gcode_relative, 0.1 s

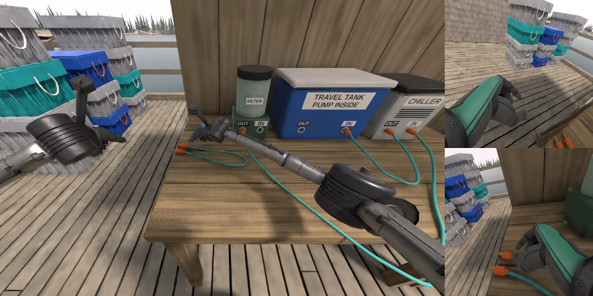R 677 130 60, 15 70 -69, 98 -22 -1, 2, tips 15 34 122, 16 60 123, 6 44 73, -10 40 65, -21 39 59. L 520 317 167, 73 -14 -67, -18 -98 1, 16, tips 15 -25 124, 16 -69 125, 6 -43 74, -10 -41 66, -21 -39 59. Base. Head 0 30. Camera 163 0 422, 78 0 -63, 0 -100 0

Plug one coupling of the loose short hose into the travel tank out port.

T1 G91 G1 X0.0 Y0.0 Z0.0 A0.0 B0.0 C0.0 S15.1
T2 G91 G1 X0.0 Y0.0 Z0.0 A0.0 B0.0 C0.0 S15.9
